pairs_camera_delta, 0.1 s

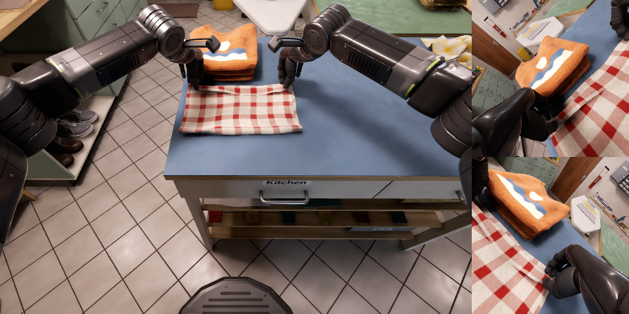R 148 -224 672, 0 59 81, -22 -79 57, 8, tips 15 36 124, 21 59 125, 4 59 125, -13 59 122, -28 59 109. L -116 -220 669, 0 59 81, -19 79 -58, 7, tips 15 -37 124, 21 -58 125, 4 -59 125, -12 -59 121, -28 -60 109. Base. Head 0 49. Camera 1306, 0 -58 -82

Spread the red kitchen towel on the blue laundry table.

R: position x=+0 y=+1 z=-3 rotation rx=+2.4 ry=-0.7 rz=-0.1 grip=+9 thumb thumb_x=+0 thumb_y=-5 thumb_z=+0 index index_x=+0 index_y=+4 index_z=+0 middle middle_x=+0 middle_y=+4 middle_z=+0 ring ring_x=+0 ring_y=+5 ring_z=+0 little little_x=+0 little_y=+5 little_z=+0 | L: position x=+0 y=+1 z=-2 rotation rx=+2.4 ry=+0.4 rz=-0.3 grip=+11 thumb thumb_x=+0 thumb_y=+6 thumb_z=+0 index index_x=+0 index_y=-5 index_z=+1 middle middle_x=+0 middle_y=-5 middle_z=+0 ring ring_x=+0 ring_y=-5 ring_z=+0 little little_x=+1 little_y=-6 little_z=+0 | base forward=+0 left=+0 turn_left=+0.0 | head pan=+0.0 tilt=-0.2
